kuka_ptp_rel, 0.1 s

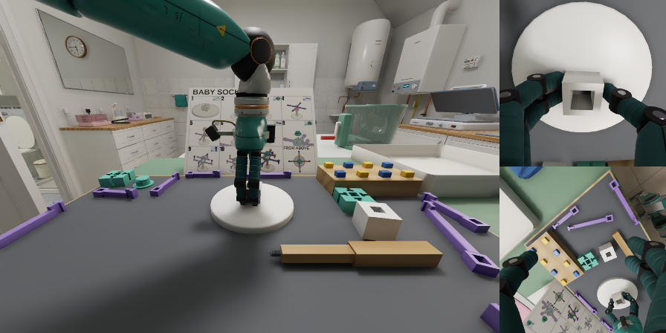R joints 109 87 -71 104 109 -106 -101, 419 -332 291, 0 -7 -100, -82 57 -4, 99, tips 0 -60 146, 12 56 147, -12 56 147. L joints 105 30 -92 77 -80 74 59, 504 -3 46, 1 0 -100, 99 -14 1, 38, tips 0 28 145, 12 -28 147, -12 -28 147. Torso joints 469. Base. Head 0 20. Camera 201 0 209, 94 0 -34, 0 -100 0

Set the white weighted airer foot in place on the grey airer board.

R: PTP_REL {A1 -0.17, A2 -1.05, A3 -0.99, A4 2.91, A5 -0.86, A6 1.58, A7 12.43}
R: GRIP(82.9)
R: SET_thumb({thumb_x 0.0, thumb_y 2.2, thumb_z -0.1})
R: SET_index({index_x 0.0, index_y -4.6, index_z -0.3})
R: SET_middle({middle_x 0.0, middle_y -4.6, middle_z -0.3})
L: PTP_REL {A1 0.74, A2 0.93, A3 0.42, A4 0.91, A5 0.51, A6 0.71, A7 0.08}
L: GRIP(55.1)
L: SET_thumb({thumb_x 0.0, thumb_y 2.6, thumb_z 0.0})
L: SET_index({index_x 0.0, index_y -1.1, index_z -0.1})
L: SET_middle({middle_x 0.0, middle_y -1.1, middle_z 0.0})
